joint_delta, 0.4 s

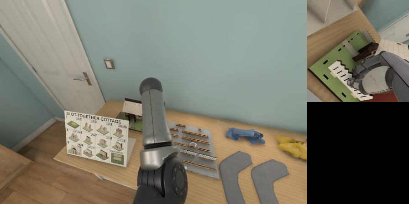R joints -41 124 121 85 -102 50 45, 264 -576 86, 0 0 -100, 100 0 0, 0, tips 13 34 104, 20 46 105, 5 45 105, -8 36 47. Torso joints 829. Base. Head -75 40. Camera 73 -85 711, 20 -74 -64, -96 -27 0

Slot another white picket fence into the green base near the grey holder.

R497477509480495510502500t502513495i499493497m500493496r500500500 E501500
